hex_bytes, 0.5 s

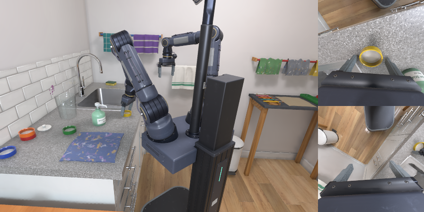R 63 296 1290, 0 100 0, -80 0 -60, 110. L -206 511 1102, -23 97 10, -38 0 -93, 86. Base. Camera 1451, 1 39 92, 100 -3 0

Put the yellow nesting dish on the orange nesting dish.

80080080080080080000081980085E8127F47F93EE800800800
